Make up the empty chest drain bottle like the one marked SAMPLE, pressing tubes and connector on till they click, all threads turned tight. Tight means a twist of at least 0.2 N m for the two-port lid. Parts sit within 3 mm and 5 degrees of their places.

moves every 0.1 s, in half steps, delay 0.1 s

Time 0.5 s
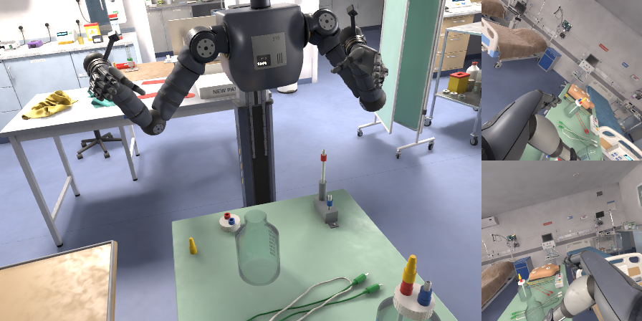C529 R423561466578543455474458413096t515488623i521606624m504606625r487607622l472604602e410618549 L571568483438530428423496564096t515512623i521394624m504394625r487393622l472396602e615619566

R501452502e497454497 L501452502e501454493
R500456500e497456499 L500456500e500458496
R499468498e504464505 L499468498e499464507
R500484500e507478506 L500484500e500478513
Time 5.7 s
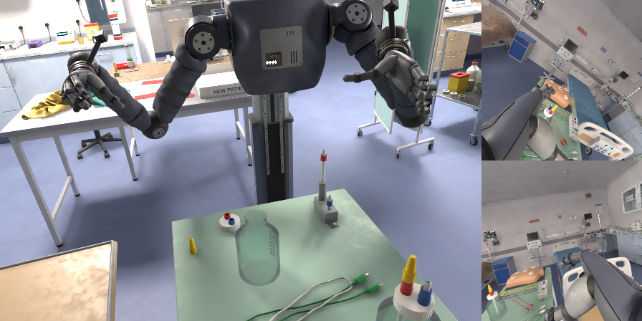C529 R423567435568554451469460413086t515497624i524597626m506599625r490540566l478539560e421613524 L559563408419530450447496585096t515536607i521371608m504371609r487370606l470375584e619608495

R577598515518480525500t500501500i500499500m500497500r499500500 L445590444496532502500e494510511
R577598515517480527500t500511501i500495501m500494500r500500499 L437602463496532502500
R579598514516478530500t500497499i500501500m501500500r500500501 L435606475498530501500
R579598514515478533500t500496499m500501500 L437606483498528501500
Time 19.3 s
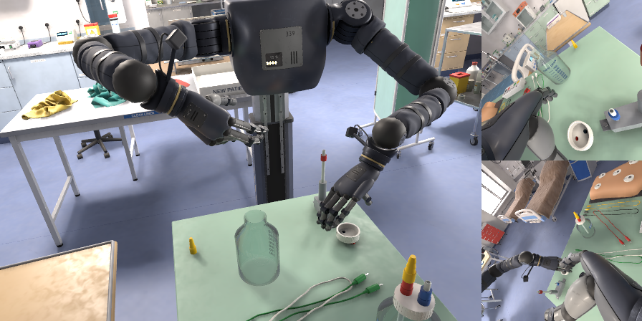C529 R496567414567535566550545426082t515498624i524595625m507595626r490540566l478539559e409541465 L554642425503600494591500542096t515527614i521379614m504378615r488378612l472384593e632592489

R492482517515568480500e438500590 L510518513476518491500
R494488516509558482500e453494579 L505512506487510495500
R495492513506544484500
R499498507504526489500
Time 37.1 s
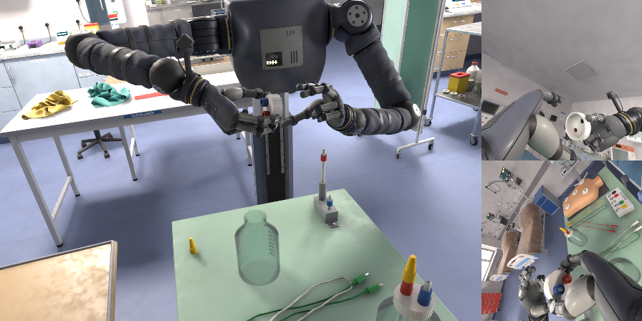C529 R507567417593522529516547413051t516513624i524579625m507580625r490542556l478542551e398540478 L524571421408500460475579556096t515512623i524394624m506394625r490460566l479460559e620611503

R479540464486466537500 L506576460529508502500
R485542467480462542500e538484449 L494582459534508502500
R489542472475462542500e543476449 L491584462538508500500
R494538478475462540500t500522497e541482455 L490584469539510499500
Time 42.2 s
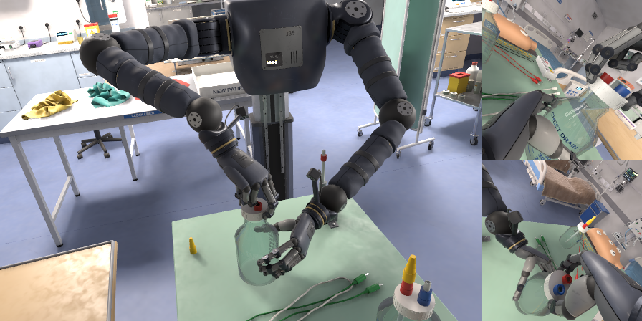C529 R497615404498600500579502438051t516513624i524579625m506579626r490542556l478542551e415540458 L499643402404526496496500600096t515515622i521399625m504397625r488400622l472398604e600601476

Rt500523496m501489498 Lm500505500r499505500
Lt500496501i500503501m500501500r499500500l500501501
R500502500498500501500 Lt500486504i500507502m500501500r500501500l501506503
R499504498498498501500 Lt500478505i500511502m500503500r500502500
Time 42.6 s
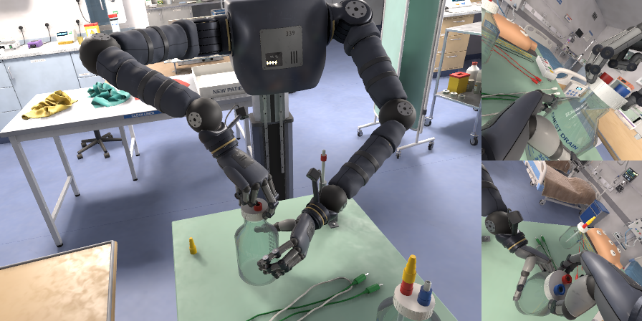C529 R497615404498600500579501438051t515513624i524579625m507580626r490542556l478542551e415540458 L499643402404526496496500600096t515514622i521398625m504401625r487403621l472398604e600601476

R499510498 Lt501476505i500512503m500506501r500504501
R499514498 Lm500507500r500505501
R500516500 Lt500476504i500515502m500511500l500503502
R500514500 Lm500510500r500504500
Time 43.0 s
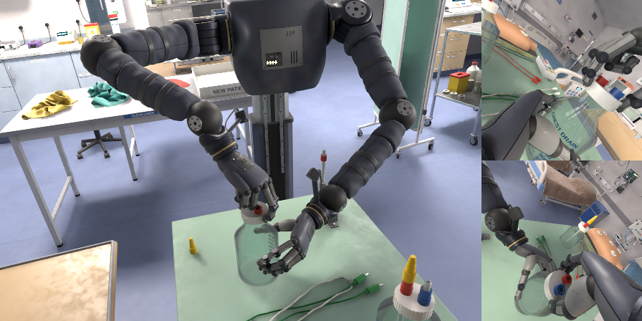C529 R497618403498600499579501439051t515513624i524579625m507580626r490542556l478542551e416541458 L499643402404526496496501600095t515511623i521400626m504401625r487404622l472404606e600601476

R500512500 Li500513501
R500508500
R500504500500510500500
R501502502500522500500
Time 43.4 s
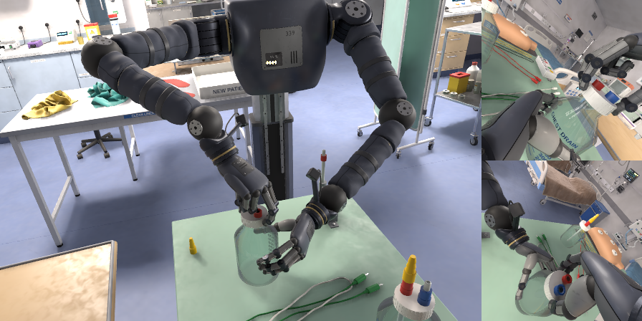C529 R497620403498600499578501437051t514513624i524579625m507580626r490542556l478542551e416542458 L499643402404526496496501600094t515510624i521401625m504401625r487403621l473408608e600601476

R501504502500538500500
R500504500500556500500
R500504500501578502500t504522496e512544492
R500504500501598502500 Le500498500
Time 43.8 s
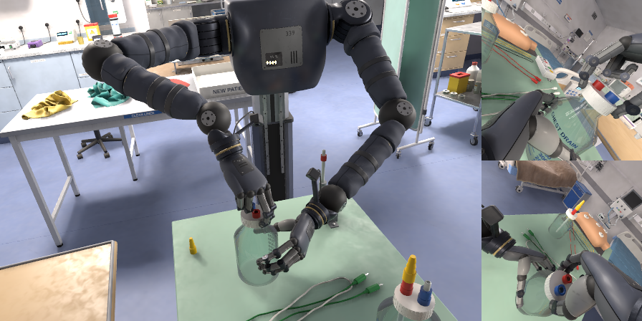C529 R497620403498600500554501416051t513513624i524579625m507580626r490542556l478542551e416544458 L499643402404526496496501600094t515510624i521401625m504401625r487403621l473408608e600601476

R500504500500606500500
R500504500500608500500
R500504500501608502500
R500504500501608502500e585512456 Lt501477504r500505501
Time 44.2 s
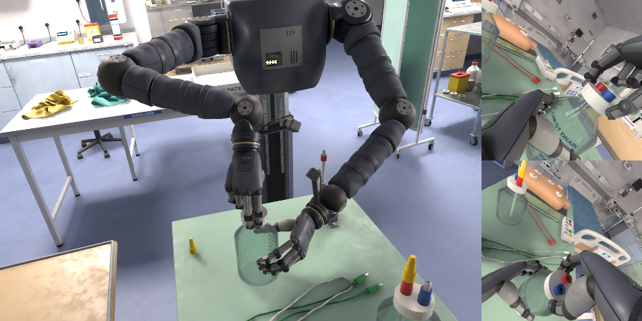C529 R497620403499600502470501404051t515513624i524579625m507580626r490542556l478542551e429553449 L499643402404526496496500600094t515510624i521401625m504401625r487403621l473408608e600601476

R498504501501608502500
R499504503501608502500e585518469
R499504503503606501500e582496473
R499504503503606501500e581466476
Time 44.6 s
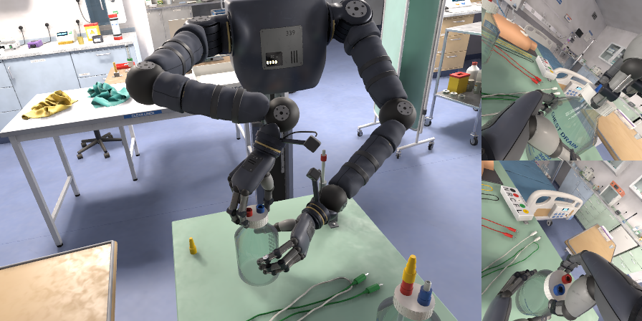C529 R497620403500600502416501446051t516513624i524579625m507580626r490542556l478542551e442555444 L499643402404526496496500600094t515510623i521401625m504401625r487403622l473408608e600601476

R500504504503606501500e577454480
R500504504503604501500e571456487 Le500500500
R500502504502572499500e545474492
R501502502502530499500
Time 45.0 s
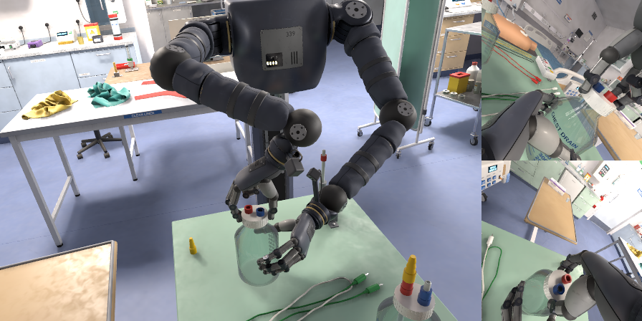C529 R497620403501600501402501521051t517513624i524579625m507579626r490542556l478542551e460546439 L499643402404526496496501600094t515510624i521401625m504401625r487403622l473408608e600600475

hold
hold
R503502503498496501500t500519497i499490499m499491498
R503500503496490502500t500508499i499496499m500496499
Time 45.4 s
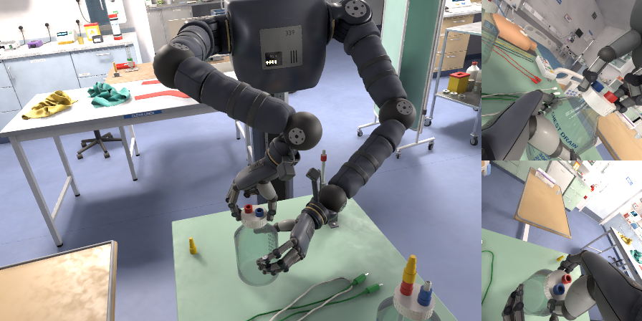C529 R497620403501600501403500523051t517513624i524579625m507579626r490542556l478542551e461546439 L499643402404526496496501600094t515510624i521401625m504401625r487403622l473408608e599600475

R503500501498480501500t500499500i500501500m500501500
R503500501500464500500t500498500i500502500m501502500 Lt500478504i499513502r500504500
R503500501500432500500t499497500i500502500m500503500e478470504
R502500499500404500500t499496500i500503500m500504500
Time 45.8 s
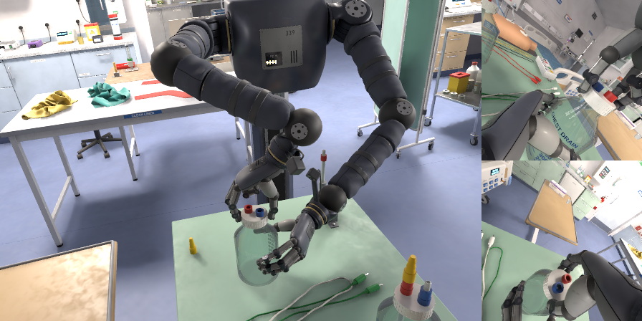C529 R497620403500600500400500494056t517511624i524583625m507582626r490542556l478542551e458542440 L499643402404526496496501600094t515510624i520401625m504401625r487404622l473408608e599601476

R500498500500390500500t499493500i500507500m500507500r500500503l500499501
R501498502499388498500t499495500r500499504l501498505e433464518
R501500502499390498500t499497500i500503500m500503500r500497504l500499504
R500500500500390500500r500499505l500499502e425472528
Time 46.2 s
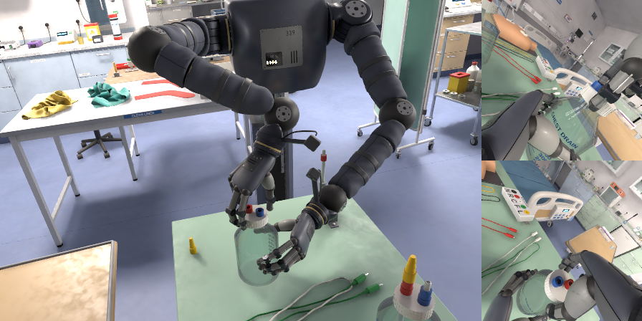C529 R497620403500600500437500422069t516505624i524589625m507589626r490541560l478540555e445535443 L499643402404526496496501600094t515511623i520401625m504401625r487404622l473408608e600601476

R500500500500390500500t499500500r500499505l500500502
R501500502500390500500r500500504e403508543
R499500503499390498500
R497500499499398498500r500500501l500500502e434494539
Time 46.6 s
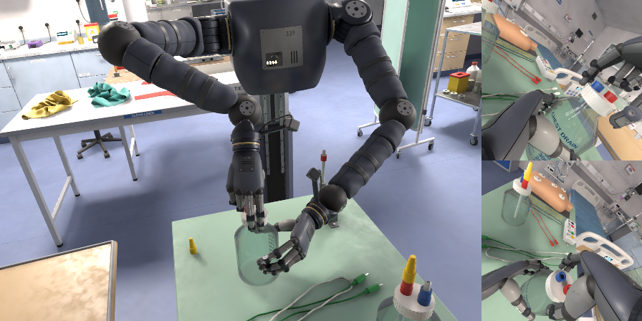C529 R498620404499600501515501401069t515505624i524589625m507589626r490540565l478540557e426534451 L499643402404526496496501600094t515511623i520401625m504402625r487404621l473408608e600601476

R498498496499436498500r500500501
R500498496499478498500
Rl501500501
R499500498
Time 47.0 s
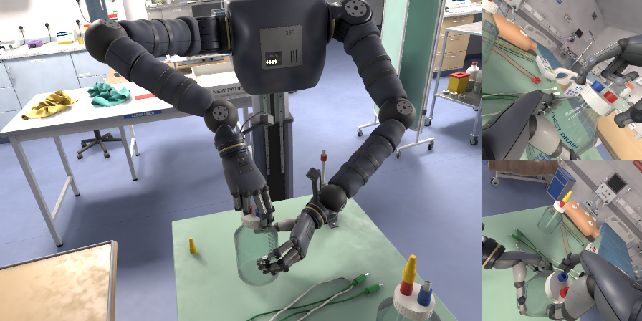C529 R498620403500600500542500409069t515505624i524589625m507589626r490540566l478540559e422533454 L499643402404526496496501600094t515511623i520401625m504402625r487404622l473408608e599600475

Rt500505500i500495500m499496499l501499501 Lt499479504r500505501
R497500499t500506500i500494500m499495499
R497502499500504500500t500506500i500494500m500495500e495510503
R497502499500506500500t500505500i500494500m500495500e493514503
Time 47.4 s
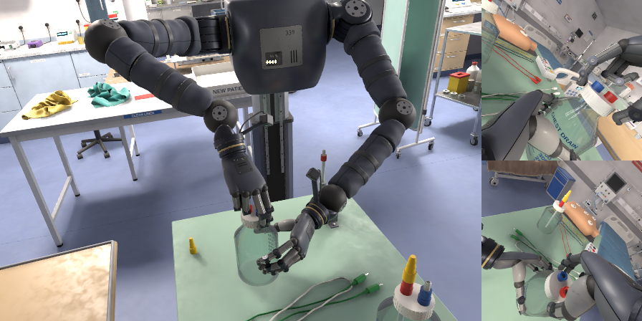C529 R497620403500600500542500409060t515510624i524584625m506585625r490540566l479539560e422533454 L499643402404526496496501600095t514511623i520401625m504402625r487404622l473408608e599600475

R498500501500508500500t500504500i500494500m500495500e495514503 Lr501503500
R500498500500512500500t500504500i499500500m500499500e499512498 Le499496498
R500498500500516500500t500502500i499498500m500499500
R500500500500526500500t501510499i499494500m500494499r500500498l500501498
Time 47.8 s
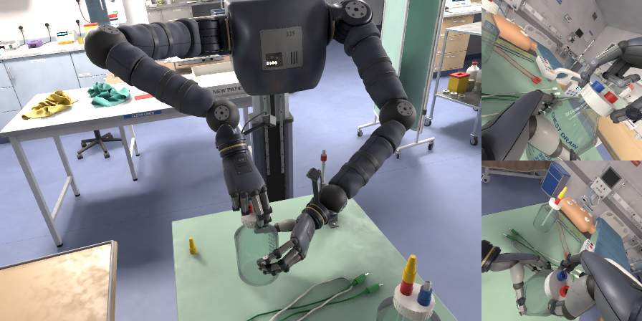C529 R497620403500600500533500406054t515513624i524582625m506583625r490540566l479539560e421536454 L499643402404526496496500600095t514511623i521401626m504402625r488404622l473408608e600601475

R498500501500540500500t501518497i499489499m500490498r500500497l500500497
R500500500501566502500t501521497i499488499m500489498r500500497e537510474
R500500500501592502500t501522497i499487499m499488498r500500497l501500497
R501500497500604500500r500500497e576514458
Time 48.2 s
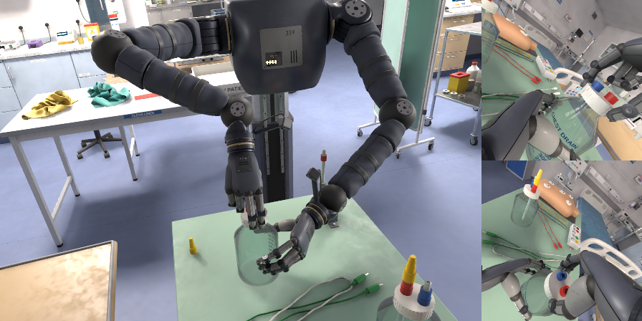C529 R497620403500600500487500401051t515514624i524580625m507581625r490540563l479539556e429539449 L499643402404526496496500600094t514511623i521401626m504402625r488404622l473408608e599600475

R499500498500608500500t502522496i498488498r500500497l501501498
R498502501501608502500r500500497l500500498e582520467 Lt500479504r500504501
R498502501501608502500e584512472
R498500501501606502500r500501497l500500498
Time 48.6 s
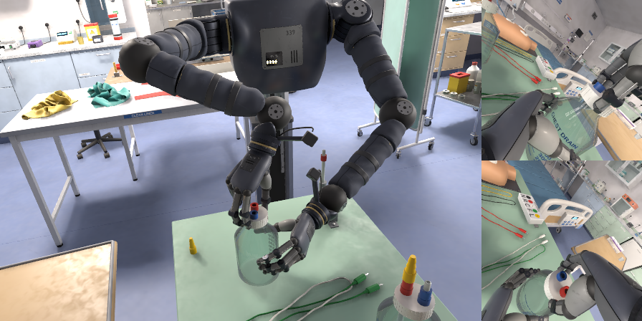C529 R497620403501600500419500441051t516514624i524580625m506580625r490540559l479539553e446542442 L499643402404526496496500600094t514511623i521401626m504402625r488404622l473408608e600600475

R498500501501606502500e564528486
R496502502502606499500e559518488
R497502503500598500500m500490498r499501499l500501499e556494492 Le500500500
R497500503501562502500
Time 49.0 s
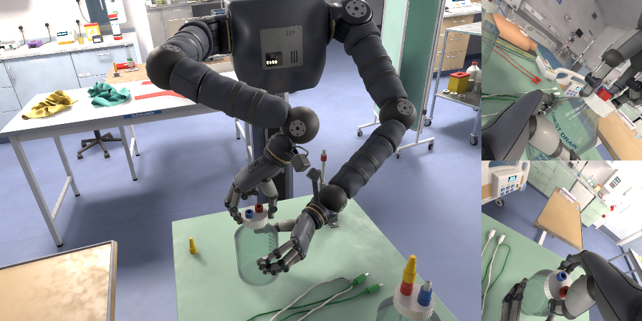C529 R497621403500600500401500514051t516514624i524579625m506580625r490541557l479540552e460545439 L499643402404526496496501600094t514511623i521402626m504402625r488404622l473408608e600600475

Re513496499
Rt500523496i499489499r500502499l500501499 Lr499503500
hold
Rt500517497i499492499m500493498r500501500
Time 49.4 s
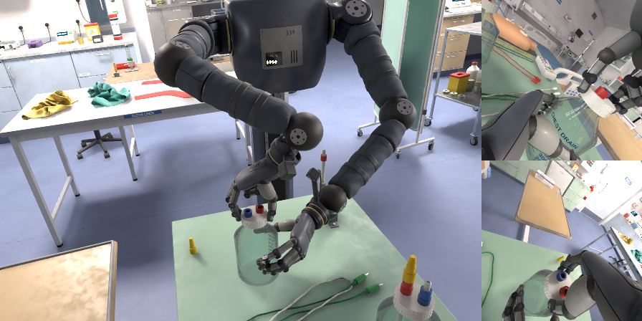C529 R497620403500600500403500524051t516514624i524579625m506580625r490543556l478541551e461545439 L499643402404526496496501600094t514511623i521402626m504402625r487404622l473408608e599600475

R501500502500496500500t500506500i500497500m500497500r500499500
R500500500500490500500t500499500i500501500m500501500l500499501
R500500500500478500500t500498500i500502500m500502500r500499500
R501500502499462498500t499497500i499503500m500503500
R500500500499432498500t499497500i500504500m500504500e473474504
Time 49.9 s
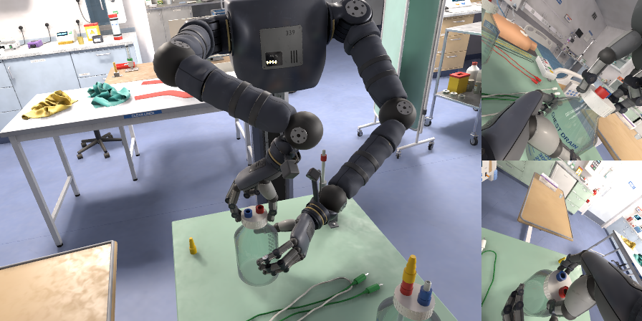C529 R497621403500600500401500517055t517511625i524581625m506581625r490542556l478541551e461544439 L499643402404526496496501600094t515511623i521401626m504402625r487404622l473408608e599600475

R499500498500406500500t499494500i500507500m500506500r500499504l501499504
R500498500500394500500i500505500m500505500r500499503l501499503e450458512
R501498502500390500500t499497500r500499507l501499506
R501498502500390500500
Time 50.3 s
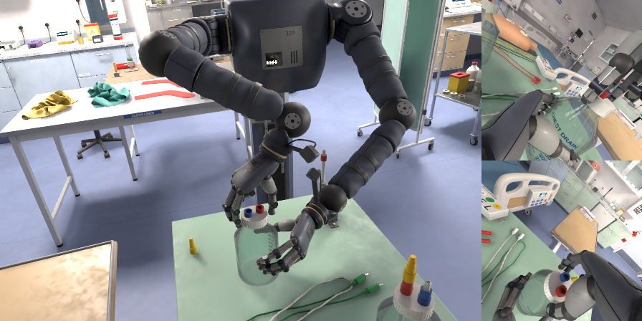C529 R497621403500600500410500456067t516506625i524588625m506587625r490541559l478540554e453538441 L499643402404526496496501600094t515511623i521401626m504402625r487404622l473408608e600601476

R501500502499392498500r500500504e420478528
R502500499499392498500r500500502l500500502e410496535
R500500500500392500500r500500502
R498500501500394500500e409518547
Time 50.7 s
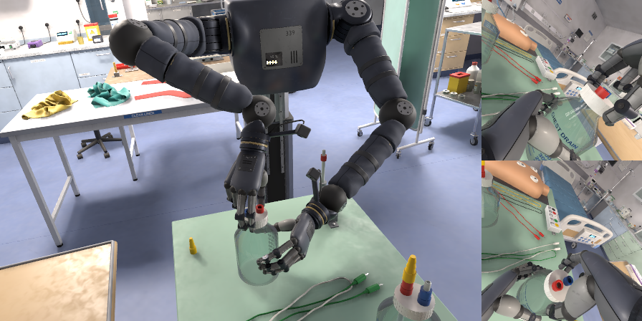C529 R497621403500600501481501402068t515505625i524588625m506588625r490540565l479539559e431534449 L499643402404526496496501600094t515511623i520401626m504402625r487404622l473408608e600601476

R500500500499400498500
R499500498499436498500
R500498496499476498500
R501500497
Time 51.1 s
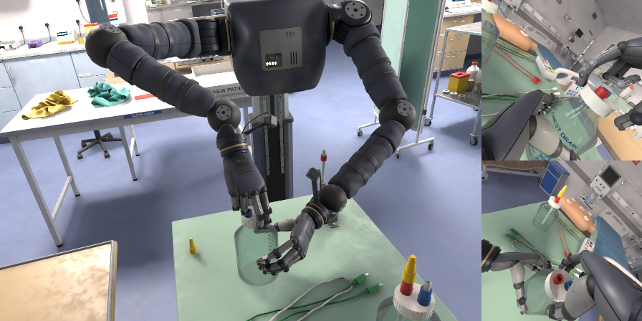C529 R497620404500600500539500408068t515505625i524588625m506588625r490540566l479539559e421535455 L499643402404527496496501600094t515511623i520401626m504402625r487404622l473408608e600602476

hold
Rt500503500i500497500m500497500
Rt500504500i500495500m500495500
R499500498500504500500t500504500m500495500
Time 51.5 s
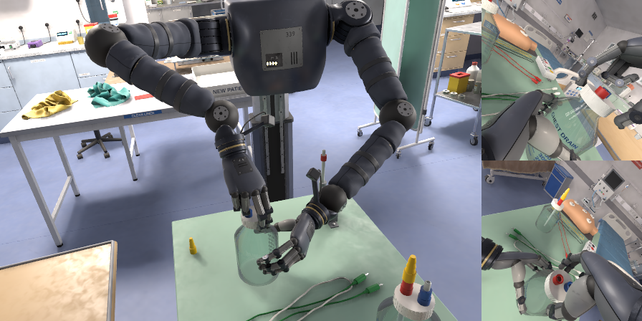C529 R497620404500600500539500408065t515506625i524586625m506587625r490540566l479539559e421535455 L499643402404526496496501600094t515511623i520401626m504402625r487404622l473408608e600602476

R500500500500506500500t500504500i500495500m500495500
R500500500500508500500t500504500i500495500m500495500
R500500500500512500500t500504500i500495500m500499500 Lt500480504r501504500
R500502500500516500500t500504500i500501500
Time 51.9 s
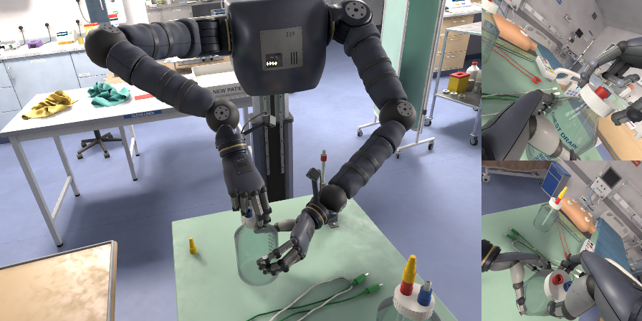C529 R497620403500600500534500406056t515511625i524581626m506582626r490540566l479539559e422536454 L499643402404526496496501600094t515511623i520401626m504402625r487404622l473408608e600602476

R501502502500524500500t500504500
R498500501500538500500t500501500i499498500m500498500
R500500500500564500500t501509499i499492499m500494499r500500498l500500499e537506474
R502502499500588500500t502517498i499488499m500490498r500500497l501500497
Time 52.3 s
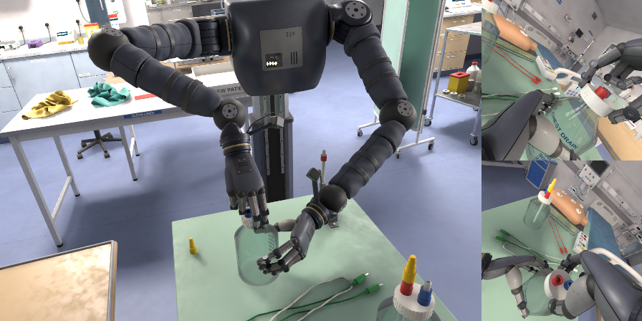C529 R497621403500600500517500401054t515513625i524582626m506583626r490540566l479539559e424537453 L499643402404526496496501600094t515511623i520401626m504402625r487404622l473408608e600601476

R502502499501602502500t502521496i499487498m499489497r500500497e576514458
R502500499501606502500t502522496i499487498m500489497r500500497l501501497
R502500499501606502500m500489498r500500497e580522467
R500500500500604500500r500500497l500500498
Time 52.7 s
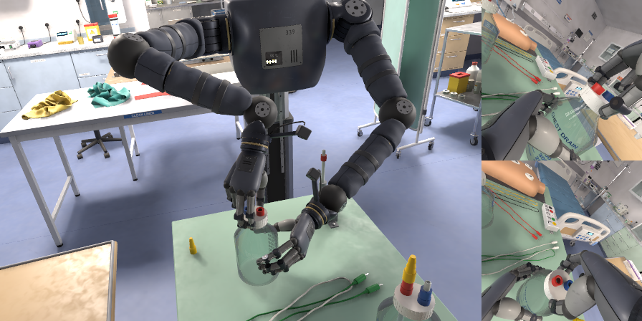C529 R497621403500600500441500420051t514514624i524580625m506580625r490540562l479540556e442542443 L499643402404526496496501600094t515511623i521402626m504402625r487404622l473408608e599600475

R500500500500604500500t503522496r500500497l500500498e571524482
R500500500501606502500
R498502501503606501500r500501497l500501498e562512487
R498500501502600499500e557494489
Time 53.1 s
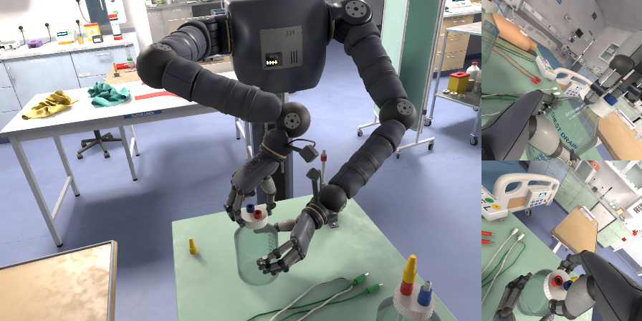C529 R497621403500600500401500485051t515514624i525579625m507580625r490540559l479540554e456547440 L499643402404526496496501600094t515511623i521402626m504402625r487404622l473408608e600601475

R498500501500564500500
R498500501500524500500r499501499l500501499
R498500501500504500500
R498500501
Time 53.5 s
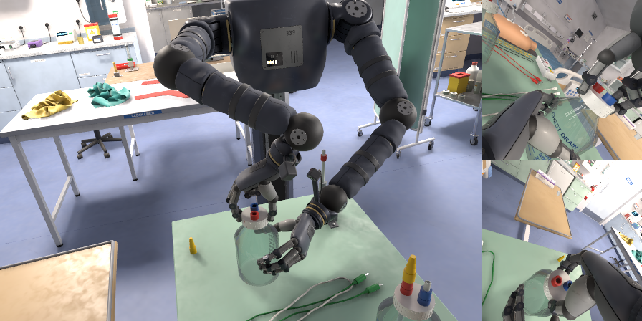C529 R497621403500600500403500524051t515513624i525579625m507579625r490541557l478541552e461546439 L499643402404526496496501600094t515511623i521402626m504402625r487404622l473408608e600600475

Rt502518497i498491499m500492498r500501499
R498500501500496500500t500507500i499496500m500497500r500501500
R498498501500492500500t500499500i500501500m500501500r500499500
R498498501500482500500t500498500i500502500m500502500r500499500e494488501
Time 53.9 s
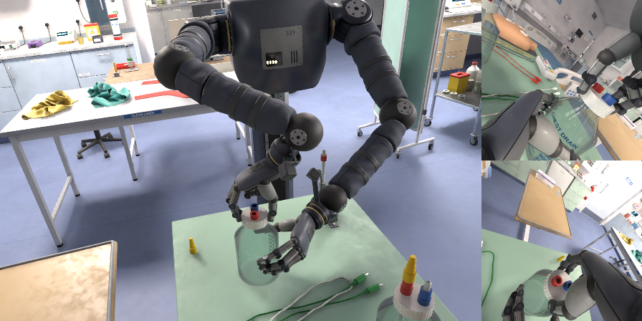C529 R497621403500600500402500522052t516512624i524579625m507579625r490542556l478541552e460546439 L499643402404526496496501600094t515511623i521401626m504402625r487404622l473408608e600600475

R500500500500466500500t499498500i500503500m500504500
R502500499500436500500t499497500i500504500m500505500
R500500500500408500500t499494500i500507500m500507500r500500503l500500502e461466507
R500498500497394499500t500495500r500499504l500500503
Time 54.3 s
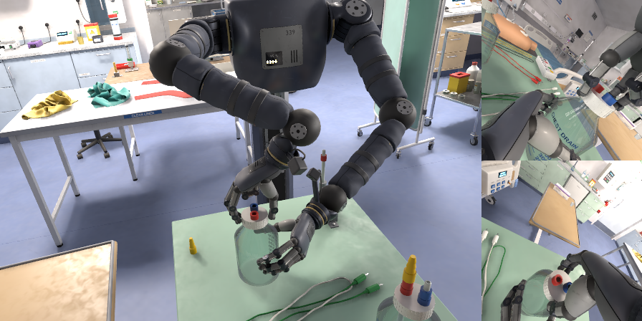C529 R497621403500600501401500486060t515509624i524583625m507584625r490541557l478541552e455541440 L499643402404526496496501600094t515511623i521402626m504402625r487404622l473408608e599600475

R501498502499392498500t500498500r500499507l500499503e441460516
R501500502500392500500l501498505
R501500502500392500500i499500500r500500504
R501500502500392500500l501499503
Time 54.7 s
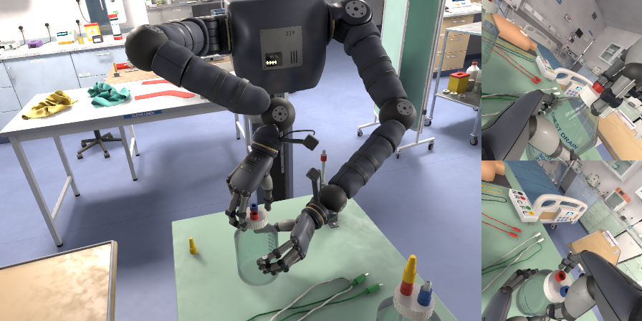C529 R497621403500600500442500419068t515505624i524588625m507588625r490540564l478540557e441534445 L499643402404526496496501600094t515511623i521402626m504402625r487404622l473408608e600601475

R501500502500392500500r500500502l500500502
R500500500499390498500
R497500499499396498500l500500501
R497498499499432498500
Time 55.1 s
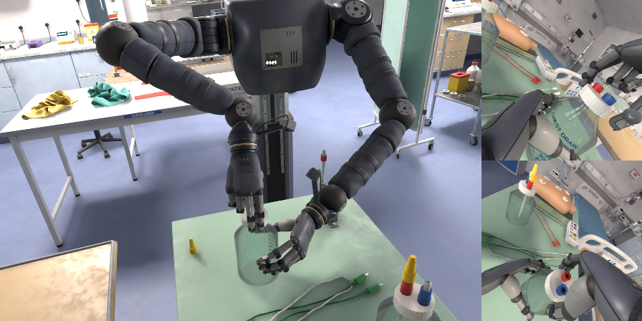C529 R497621404500600501510501400068t515505624i523588625m507588625r490540566l479539559e427534451 L499643402404526496496501600094t515511623i521402626m504402625r487404622l473408608e600601475

hold
hold
hold
Rt500503500i500496500m500497500 Lm501509501r499505501
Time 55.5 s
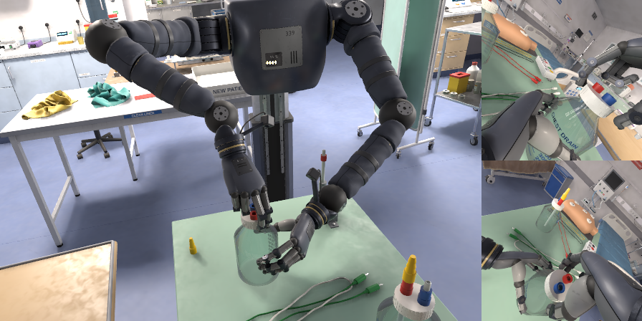C529 R497621404500600500539500408068t515505624i523588625m507588625r490540566l479539560e422533454 L499643402404526496496501600094t515511623i521402626m504402625r487404622l473408608e600601475

R499502498500504500500t500505500i500494500m500495500e496514500
R499502498500506500500i500494500m500495500e494520501
R500500500500508500500t500504500i500495500m500495500e494518501 Lt501480504r500504500
R500500500500512500500t500504500i500495500m500495500
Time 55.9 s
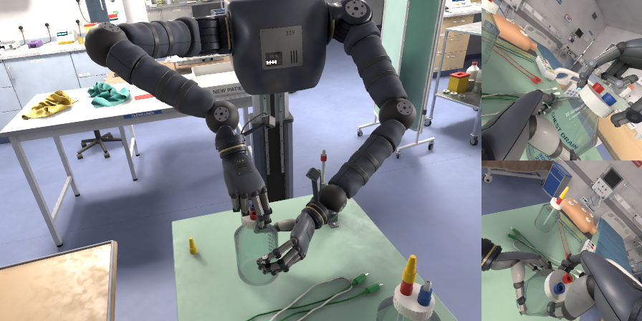C529 R497621403500600500536500407058t515510624i523582625m507583625r490540566l479539560e421536454 L499643402404526496496501600094t515511623i521402626m505402626r487404622l473408608e599600475

R500500500500516500500t500504500i501500500m500495500
R500500500500526500500t500499500i500501500m500501500
R500500500500540500500t500507499i499496500m500496499r500500499l500500499
R500502500500566500500t501515498i499491499m499492498r500500497l500500497e543508474
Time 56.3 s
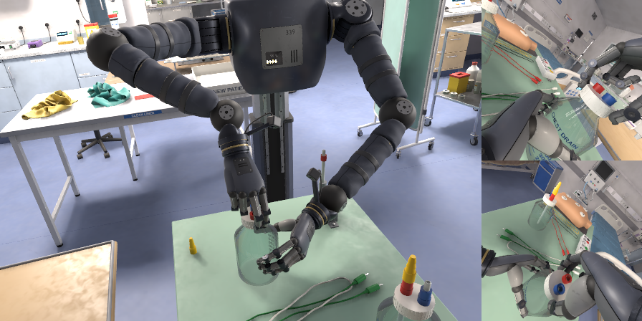C529 R497621403500600500521500402055t515511624i524582625m507582625r490540566l479539560e423538453 L499643402404526496496501600094t515512623i521402626m505402626r487405622l473408608e599600475

R500502500501590502500t501522497i499488499m499489498l501500497
R499500498501602502500m499489498r500500497e580512459
R499500498500606500500t502522497i499487499m500488498r500500497l501501498
R497502499500606500500l501501498
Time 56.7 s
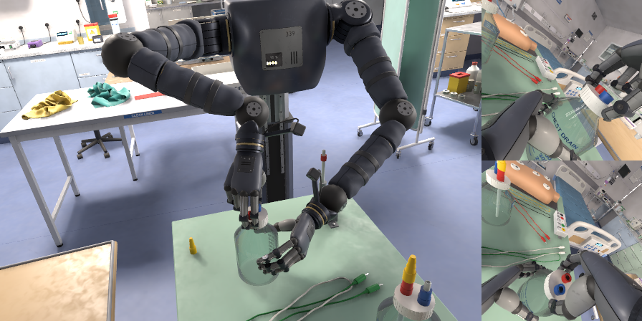C529 R497621403500600500456500410051t515514624i524579625m506580625r490540563l479539556e438541445 L499643402404526496496501600094t515512623i521402626m505402626r487405622l473408608e600601475

R498502501501606502500t502522496i499489498r500500497l500500498e582516473
R498502501501604502500t502523496r500500497l500500498
R500502500501604502500
R498502501502604499500r500501498l500501498e559520488
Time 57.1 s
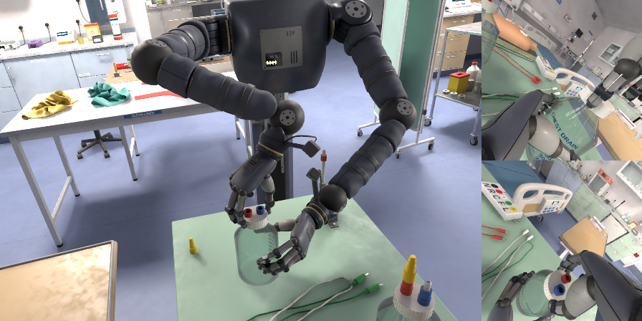C529 R497621403500600500405500468051t515513624i524579625m507580625r490540559l479540554e453547440 L499643402404526496496501600094t515512623i521402626m505402626r487405622l473408608e600601475

R498502501502598499500e557492489
R498500501500562500500e538484496
Rr500501499l500501499
R499500503500502500500
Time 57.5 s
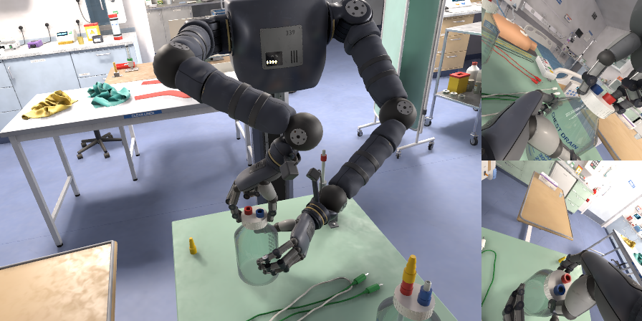C529 R497621403500600500403500524051t515513624i524579625m507580625r490541558l479541552e461545439 L499643402404526496496501600094t515512623i521402626m505402626r487405622l473408608e599600475

hold
Rt501517497i499492499m499492498r500501499
R500500500500496500500t500506500i500497500m500497500r499500500
R500500500500490500500t500499500i500501500m500501500r500499500
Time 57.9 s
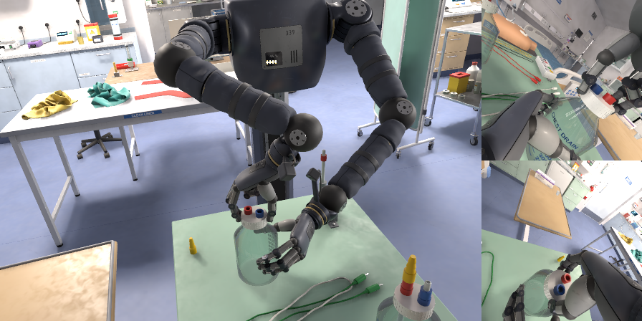C529 R496621403500600500403500524051t516513624i524579625m507580625r490541557l478542551e461545439 L499643402404526496496501600094t515512623i521402626m505402626r487405622l473408608e599600475

R501500502500478500500t500498500i500502500m500502500
R500500500500464500500t499497500i500503500m500503500
R502500499500434500500t499496500i500504500m500504500
R502500499499408498500t499494500i500507500m500506500r500500502l501498503e460464508 Lt500479504m499509500r501504501
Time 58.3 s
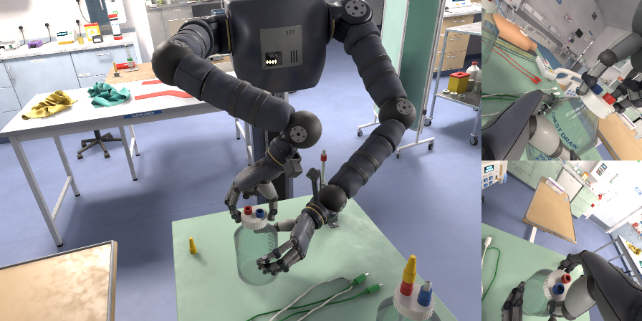C529 R496621403500600500400500503058t516510624i525582625m507583625r490541557l478542551e458543440 L499643402404526496496501600094t515512623i521402626m505402626r487405622l473408608e599600475

R500498500499396498500m500505500r500501505l500499503
R500498500500394500500t500498500i499503500r500500505l500498505e441460516
R500500500498394501500l500499504
R501500502500394500500r500500502l500500503
